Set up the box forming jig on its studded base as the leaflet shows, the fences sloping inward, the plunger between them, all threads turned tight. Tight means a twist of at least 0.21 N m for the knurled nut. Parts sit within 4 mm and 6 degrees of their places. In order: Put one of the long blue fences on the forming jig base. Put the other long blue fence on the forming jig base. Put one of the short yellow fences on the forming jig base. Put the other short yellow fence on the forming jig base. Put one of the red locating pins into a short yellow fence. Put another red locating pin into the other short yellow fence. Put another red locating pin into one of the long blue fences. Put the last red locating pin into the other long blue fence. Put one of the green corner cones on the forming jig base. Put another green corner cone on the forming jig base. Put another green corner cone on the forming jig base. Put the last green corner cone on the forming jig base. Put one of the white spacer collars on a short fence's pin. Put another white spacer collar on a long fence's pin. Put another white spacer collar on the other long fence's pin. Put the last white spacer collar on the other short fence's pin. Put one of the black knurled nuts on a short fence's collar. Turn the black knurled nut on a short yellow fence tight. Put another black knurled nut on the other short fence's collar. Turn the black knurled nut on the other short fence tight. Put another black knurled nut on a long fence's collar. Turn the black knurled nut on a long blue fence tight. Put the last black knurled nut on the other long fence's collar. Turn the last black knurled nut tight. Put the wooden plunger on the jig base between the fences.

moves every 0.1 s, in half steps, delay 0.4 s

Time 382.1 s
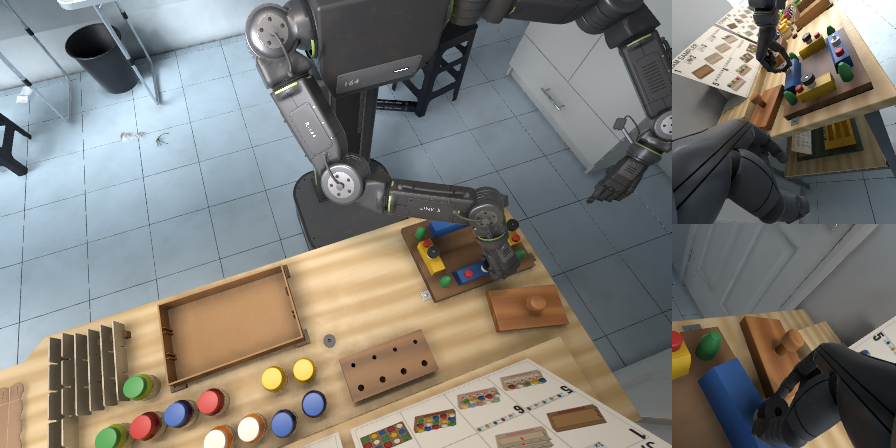C564 R596702320500600499569499427017t519511605i515544600m505537559r492533552l482533547e508661358 L664692366500600500565500576026t513488605i513435605m505463562r492467555l482467550e648619440

R490498501502430501500t490506499i500501501m500500498r500500498l500500498e500474484
R490498501502430499500t492503500i500501501r500501499e510478491
R491498504500430500500t495501499i500501500l500501500e519472493
R491498506500430500500t498500500i500501500m500500502r499502501l500500501e528464495
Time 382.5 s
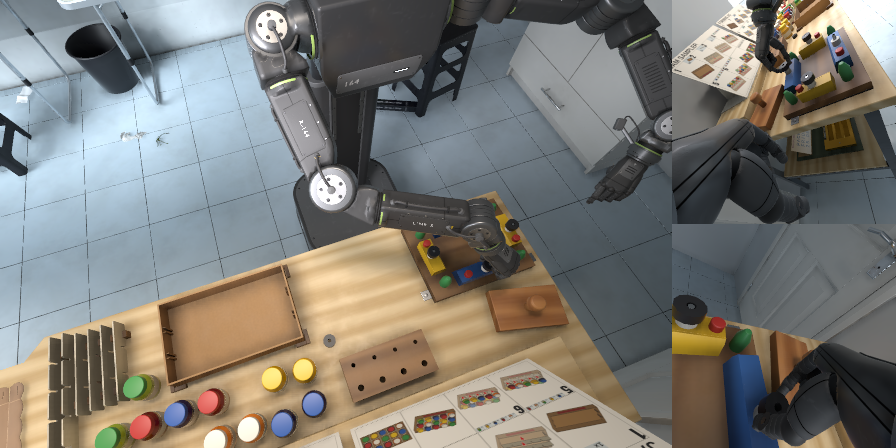C564 R596701322500600499592499462016t520514604i514549603m505537555r492533550l483534545e501653347 L664692366500600500565500576026t513488605i513435605m505463562r492467555l482467550e648619440

R492498508500436500500t501500500i500501500m500500503r499501502l500500502e534460497
R492496508502444499500t501502501i500505501m500500505r500499504l500499504e540462502
R493496506502456499500i500505500m500500504r500499503l500499503e537470509
R495496505500474500500t500502500i500504500e529482507
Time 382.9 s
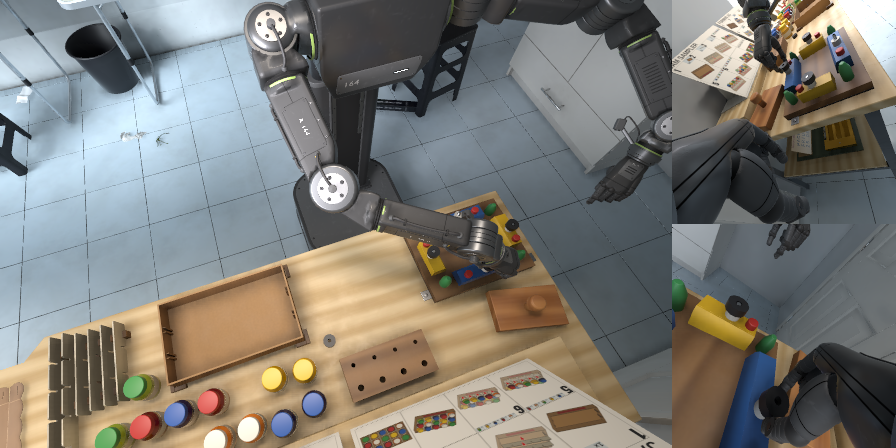C564 R595701322500600499600500503017t512516604i513555605m506537554r492534549l482535544e502649345 L664692365500600500565500576026t513488605i513435605m505463562r492467555l482467550e648619440

Ri500501500m500500504r500500502l500500501
Ri500499500l500500501
Rr500500502l500500501
Rr500500502l500500501
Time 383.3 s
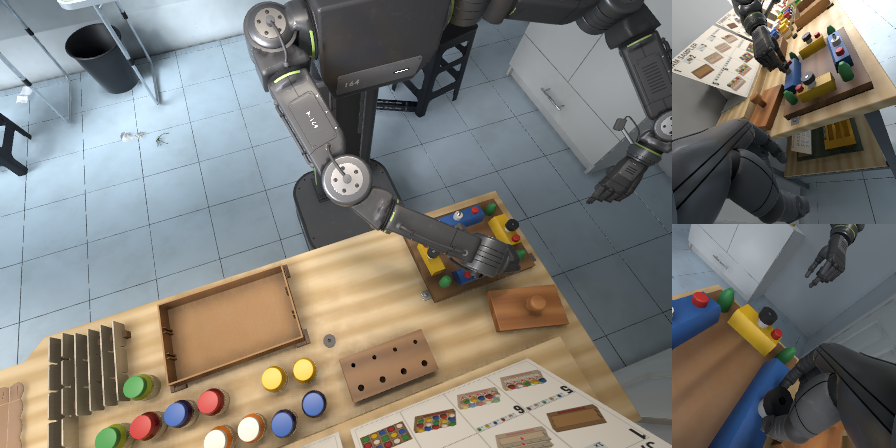C564 R594701323500600500594500535019t513518605i513561605m506537559r492534552l482533547e507643344 L664692365500600500565500576026t513488605i513435605m505463562r492467555l482467550e648619440

hold
Rl501500501
R496498501500508500500
R496498501500516500500
R496498501499528498500
R498498501499538498500
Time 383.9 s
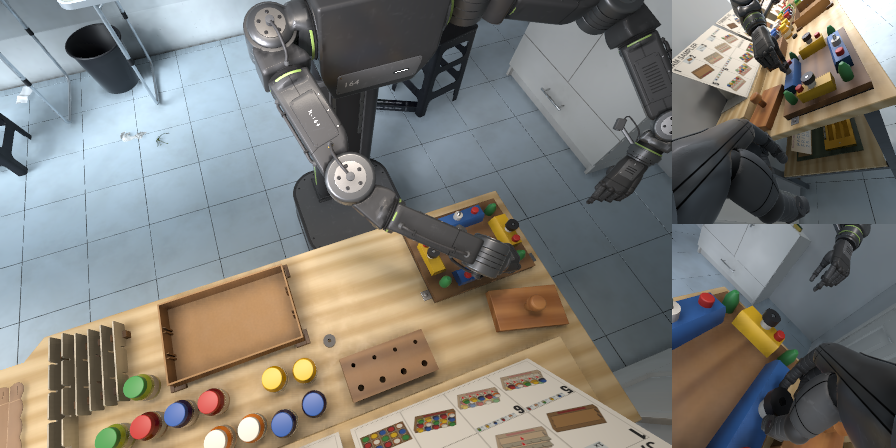C564 R594701323500600499593501538019t513518605i513561605m506537562r492534555l481533549e509642345 L664692365500600500565500576026t513488605i513435605m505463562r492467555l482467550e648619440

R498498501500548500500
R498498501500556500500
R496498501499554498500
R496498501501548498500
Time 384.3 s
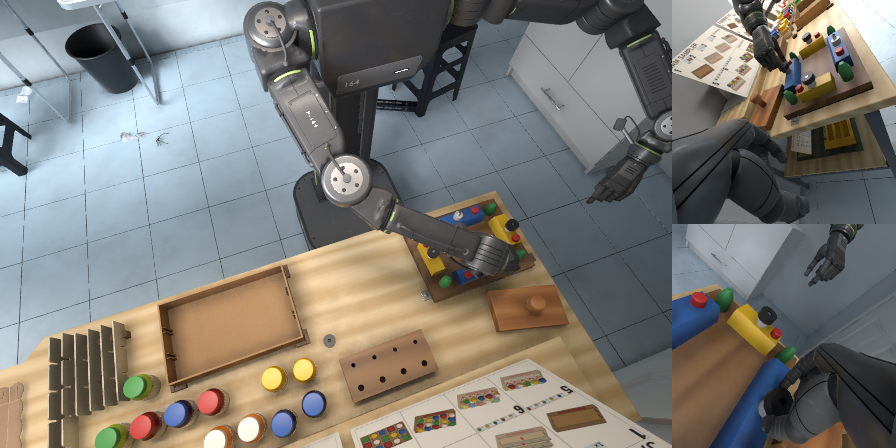C564 R594701323499600499596501529018t513518604i513561605m506537562r492534556l482533550e506642343 L664692365500600500565500576026t513488605i513435605m505463562r492467555l482467550e648619440

R496498501501538498500e494488491
R499498504502530499500
R504498524
R503498543500508500500
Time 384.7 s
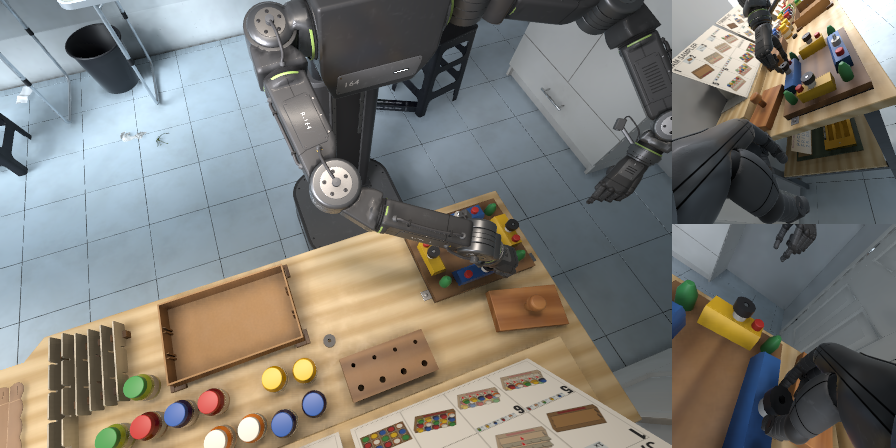C564 R594701323499600499600501498018t513518604i513561605m506537562r492534556l482533550e501641340 L664692365500600500565500576026t513488605i513435605m505463562r492467555l482467550e648619440

R477498545
R450498532
R467498500
R501498473
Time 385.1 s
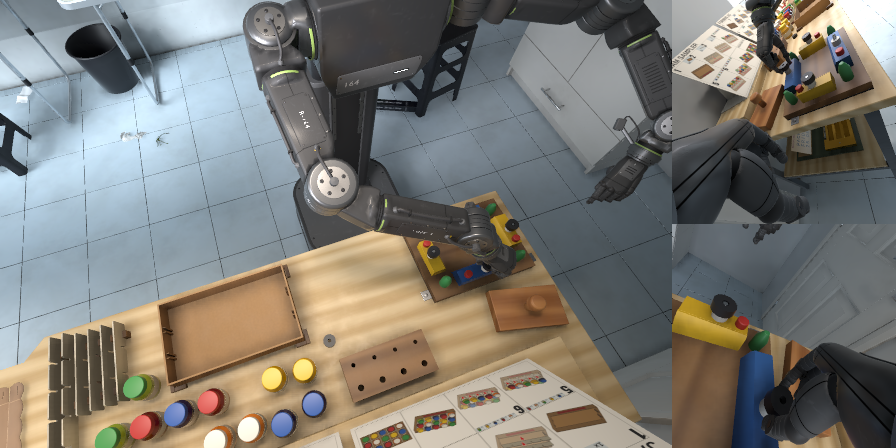C564 R594701324500600500598500478018t513518604i513561605m506537562r492534556l482533550e499640339 L664692365500600500565500576026t513488605i513435605m505463562r492467555l482467550e648619440

R515500455
R500500446
R467500446
R455500456
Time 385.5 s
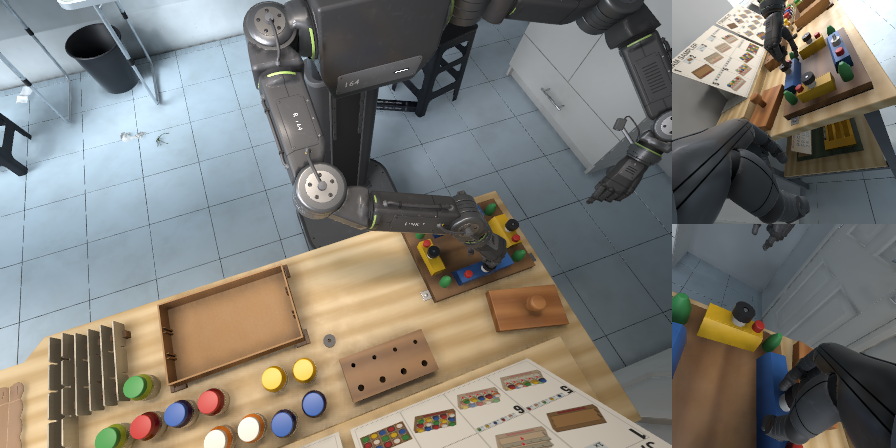C564 R589701329500600499597500477018t513518604i513561605m506537562r492534556l482533550e493640337 L664692365500600500565500576026t513488605i513435605m505463562r492467555l482467550e648619440

R505498464i499492500
R575496470i500492500
R577496494i500498500
R527498526
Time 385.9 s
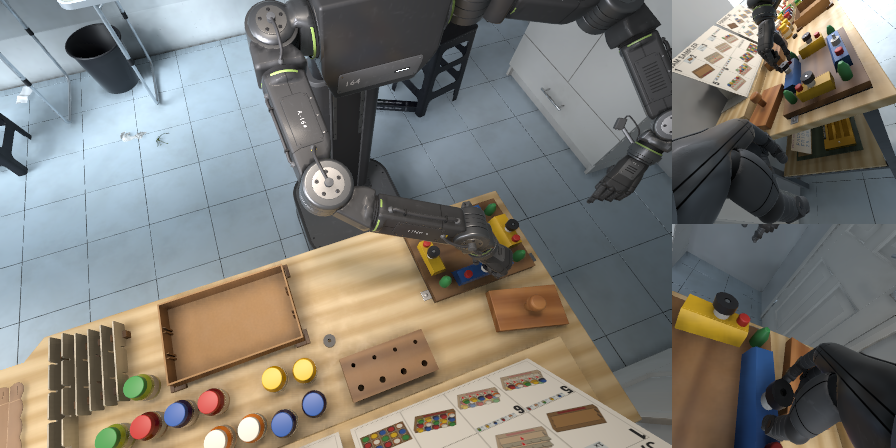C564 R591701322500600500598500478022t513518604i513568606m506537562r492534556l482533550e496640338 L665693366500600500565500576026t513488605i513435605m505463562r492467555l482467550e648619440

R489498546i500501500e478496487
R489498554e483496490
R517498551t506499501e517498508
R543498545t508502501e543500522
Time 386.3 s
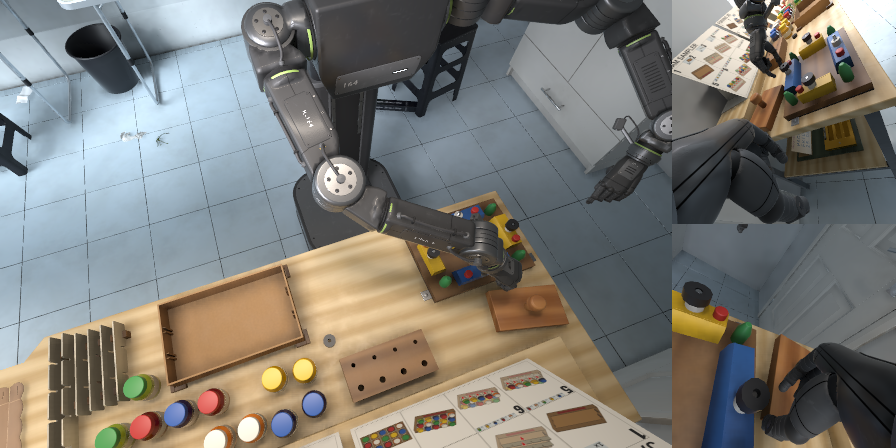C564 R597701316500600501597501478018t513518604i512560606m506537562r492534556l482533550e505640342 L664692365500600500565500576026t513488605i513435605m505463562r492467555l482467550e648619440

R497498538t509506500
R429498535t506511499
R418498509t501504499
R462498483t498501500
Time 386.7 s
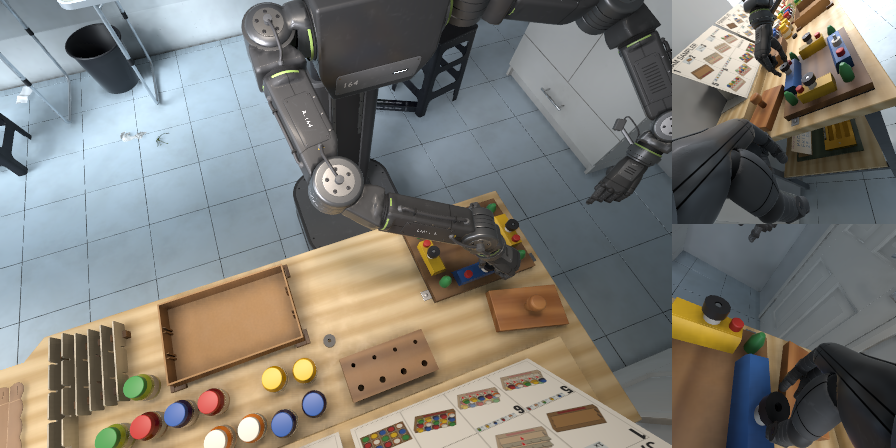C564 R597701323500600500597500477024t507512605i512560606m506537562r492534556l482533550e503639340 L664692365500600500565500576026t513488605i513435605m505463562r492467555l482467550e648619440

R500500461t497499500
R503500448
R476500446
R453500454
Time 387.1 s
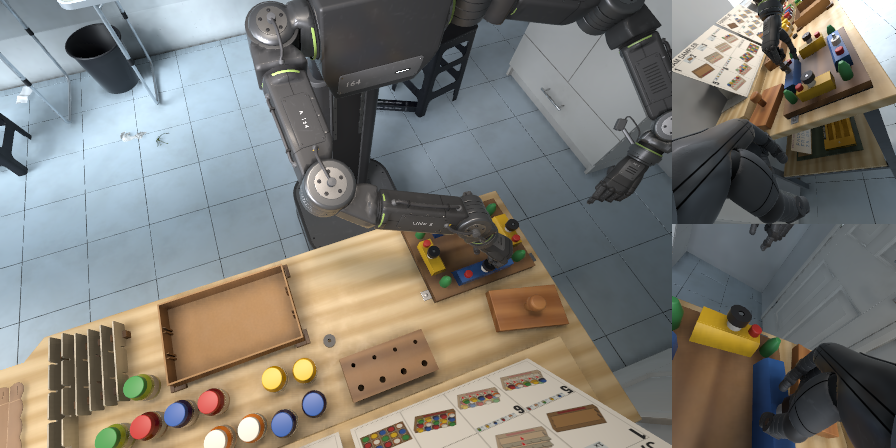C564 R591701329500600499597500477017t516519604i512560606m506537562r492534556l482533550e495639337 L665693366500600500565500576026t513488605i513435605m505463562r492467555l482467550e648619440

R493500465i499492499
R564498469i500491499
R584496490i500498499
R538498519e539492517
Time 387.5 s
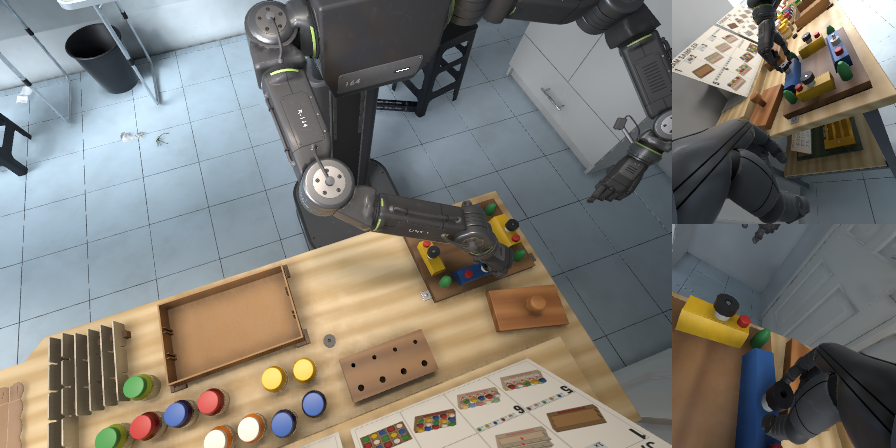C564 R591701322500600500598500478021t513518604i513567606m506537562r492534556l482533550e496639337 L665693366500600500565500576026t513488605i513435605m505463562r492467555l482467550e648619440

R494498541
R487498553
R512498555t505499501
R541496547t507501501i500501501e540518527
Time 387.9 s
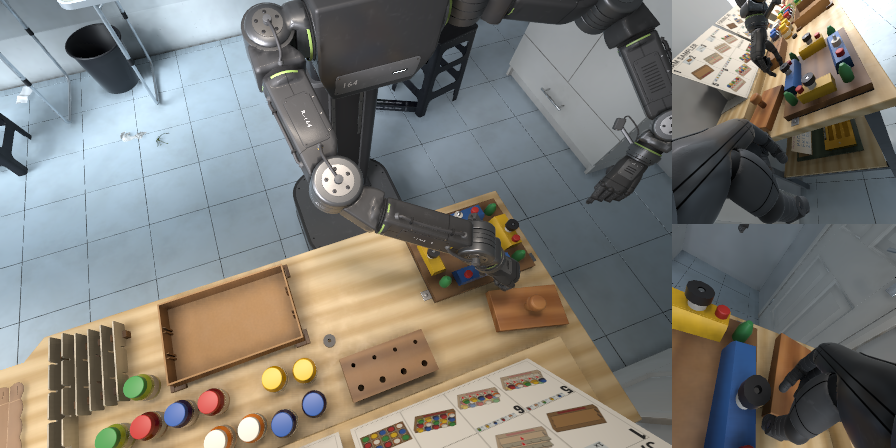C564 R596701316500600501597500478017t513518604i512559605m506537562r492534556l482533550e505639341 L664692365500600500565500576026t513488605i513435605m505463562r492467555l482467550e648619440

R511498541t509505500
R439500536t506510499
R415500516t501505499
R453498487t498501500
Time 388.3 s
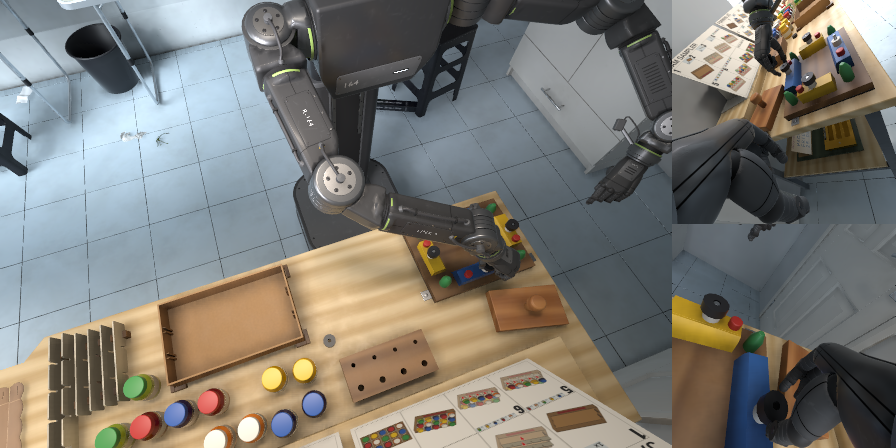C564 R596701323500600500597500477022t506513604i512560605m506537562r492534556l482533550e502638340 L664692365500600500565500576026t513488605i513435605m505463562r492467555l482467550e648619440

R497498464
R505498449
R482498447
R453500454
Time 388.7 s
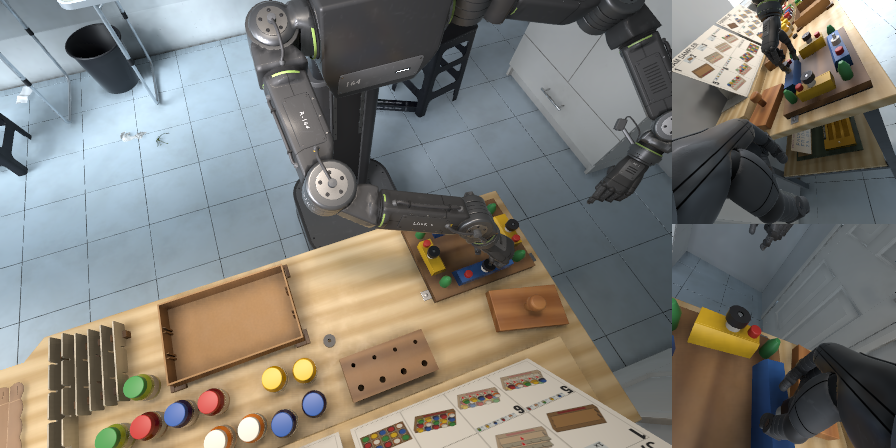C564 R592701329500600499597500477018t515519604i512561606m506537562r492534556l482533550e495641338 L665693366500600500565500576026t513488605i513435605m505463562r492467555l482467550e648619440

R482500463i499492499
R552498468i500490499
R587496484i501496499
R551498514i501500500e556492523
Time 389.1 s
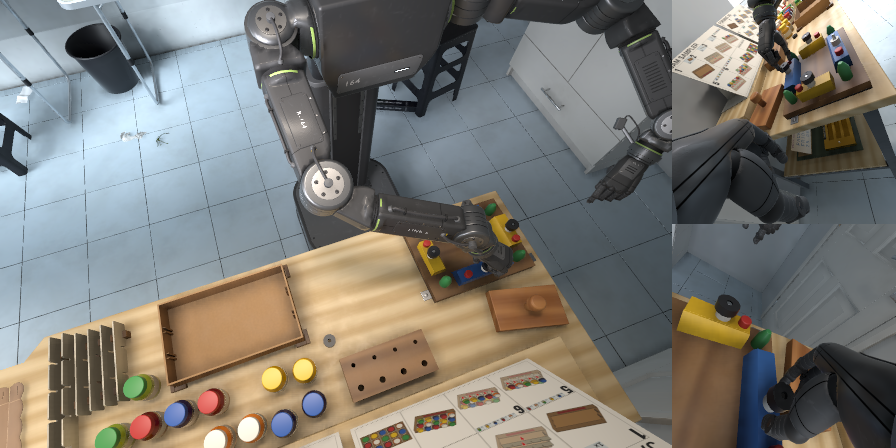C564 R592701322500600500598500478021t513518605i513567606m506537562r492534556l482533550e496641338 L665693366500600500565500576026t513488605i513435605m505463562r492467555l482467550e648619440

R501498537i500502500
R484498550
R504498555
R535498549t508500500
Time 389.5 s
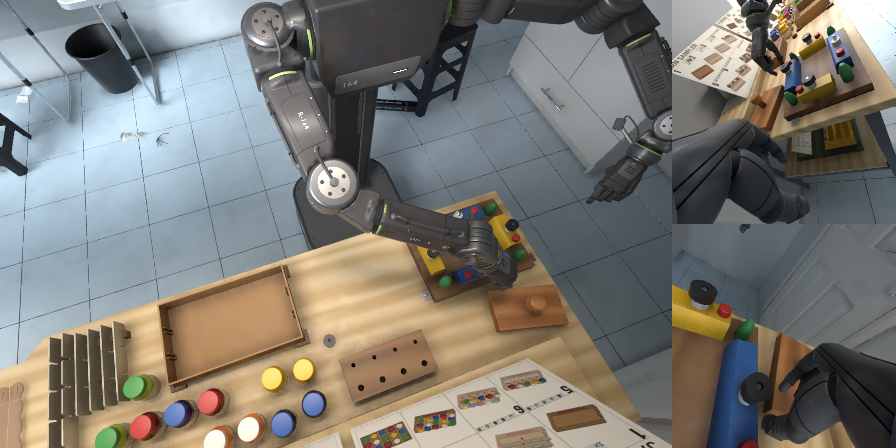C564 R595701316500600501597500478017t513518605i512559605m506537562r492534556l482533550e503640341 L664692365500600500565500576026t513488605i513435605m505463562r492467555l482467550e648619440

R523498541t509503500
R456498536t508509499
R415498522t502506499
R442498492t498502500e449494478
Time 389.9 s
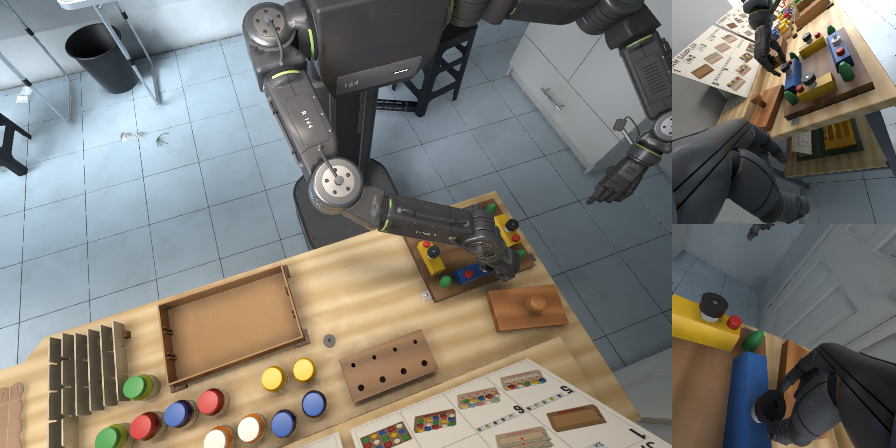C564 R596701322500600500597500477021t506515604i513561605m506537562r492534556l482533550e502640340 L664692365500600500565500576026t513488605i513435605m505463562r492467555l482467550e648619440

R488498468
R508498452t498499500
R490498445t499499500
R458500451
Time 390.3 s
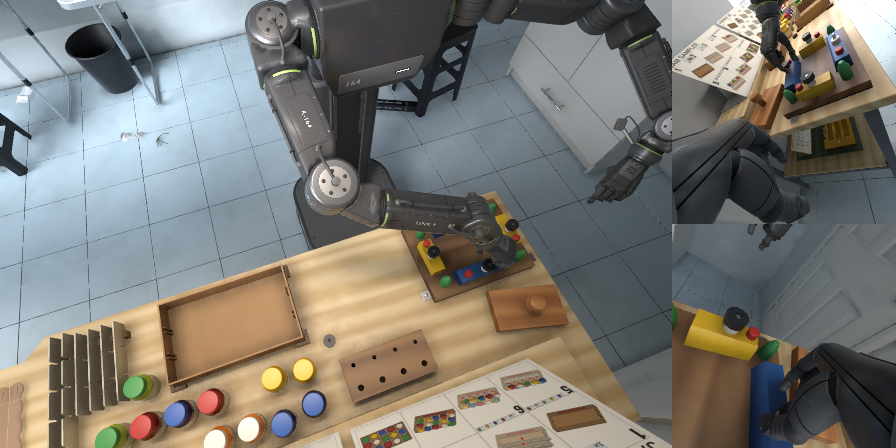C564 R593701329500600499597500477018t516518604i512561605m506537562r492534556l482533550e496641338 L665693366500600500565500576026t513488605i513435605m505463562r492467555l482467550e648619440

R464500464i498494499
R515498478i500491499
R555496496
R552498517i501499500
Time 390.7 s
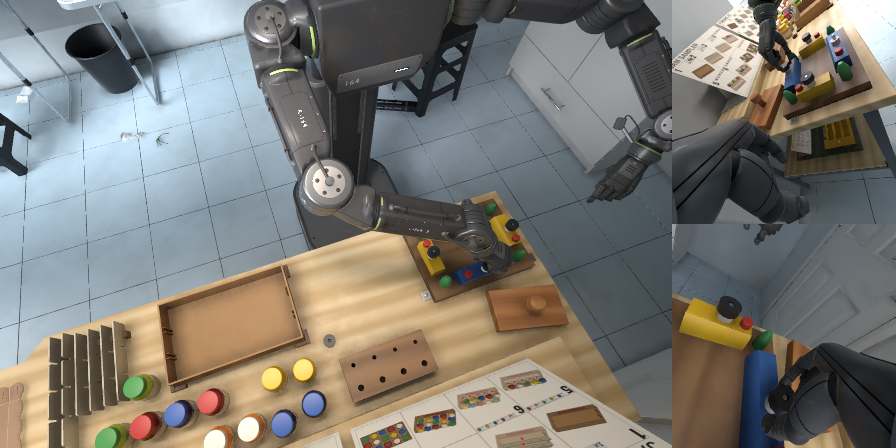C564 R592701323500600500598500478021t513518604i513566606m506537562r492534556l482533550e497639338 L665693366500600500565500576026t513488605i513435605m505463562r492467555l482467550e648619440

R529498532
R514498538
R518496539t502502500
R537498538e540496519
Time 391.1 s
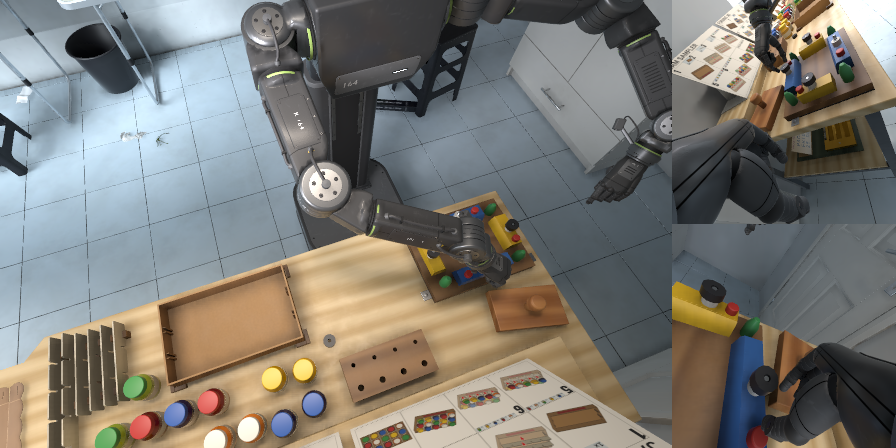C564 R592701318500600500597500478018t513518604i512560605m506537562r492534556l482533550e499639339 L664692365500600500565500576026t513488605i513435605m505463562r492467555l482467550e648619440

R527498532t506506500
R479498524t505510500i500501501
R444498515t502508500
R446498508t500502500
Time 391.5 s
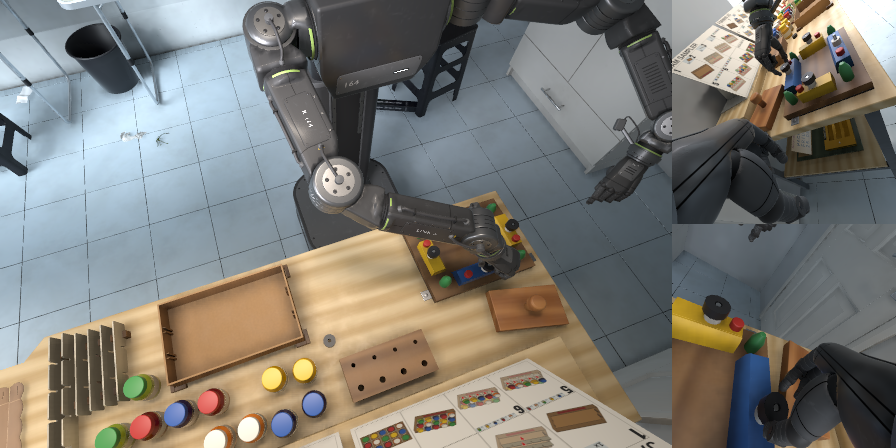C564 R596701323500600500597500477023t509513604i513560605m506537562r492534556l482533550e502640340 L664692365500600500565500576026t513488605i513435605m505463562r492467555l482467550e648619440

Rt499499500
Rt498498500
hold
hold
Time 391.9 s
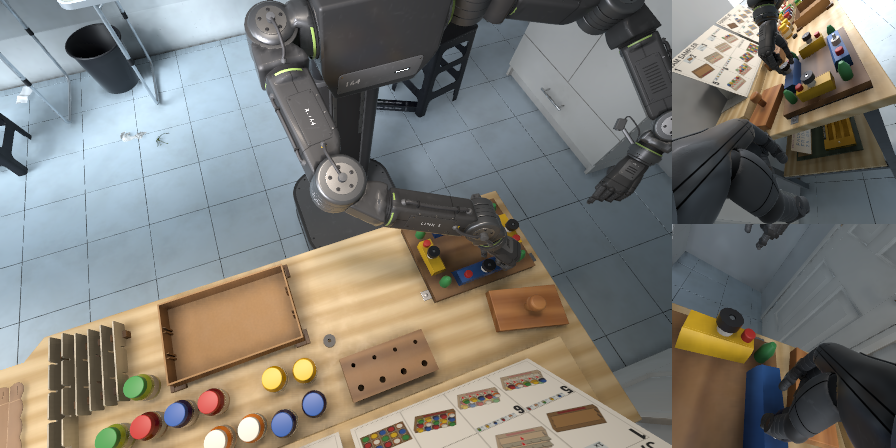C564 R596701328500600500597500477017t514520605i513561606m506537562r492534556l482533550e500639339 L665693366500600500565500576026t513488605i513435605m505463562r492467555l482467550e648619440

R496498486
R494498470
R490498461
R481498459i499499499
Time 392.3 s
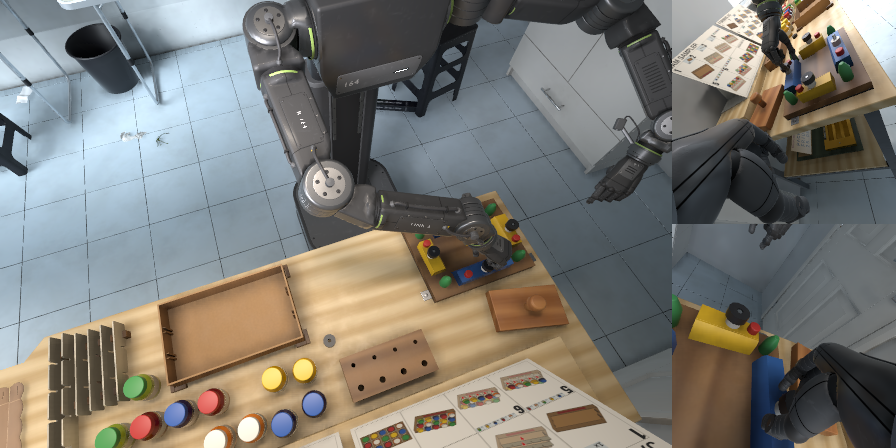C564 R593701328500600500597500478018t513519605i513561606m506537562r492534556l482533550e497639338 L665693366500600500565500576026t513488605i513435605m505463562r492467555l482467550e648619440

R464498464
R457498470i499494499
R496498478i500492499
R544498486i501492499
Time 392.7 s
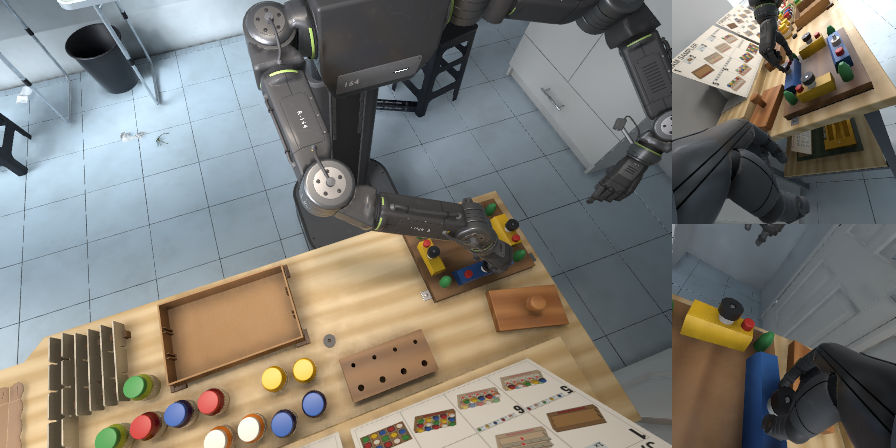C564 R593701325500600500598500478019t513518605i514564606m506537562r492534556l482533550e497639338 L664692366500600500565500576026t513488605i513435605m505463562r492467555l482467550e648619440

R554498509i500498500
R534498526i500501501e534496512
R516498537e513494503
R514498540i500501500e514498507
